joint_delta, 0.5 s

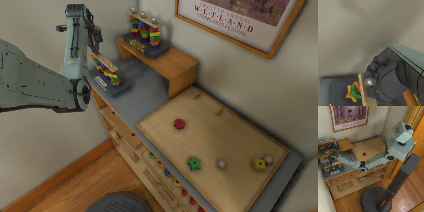R joints -29 29 86 0 -76 0, 670 350 173, 2 2 -100, 87 49 3, 15, tips 11 40 147, 31 72 149, 9 77 150, -13 50 68. Torso joints 833. Base. Camera 55 -283 678, 59 25 -76, 39 -92 0

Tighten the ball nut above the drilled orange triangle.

R470502499401486642485t517529489i496487495m498482492r499501499 B500500500
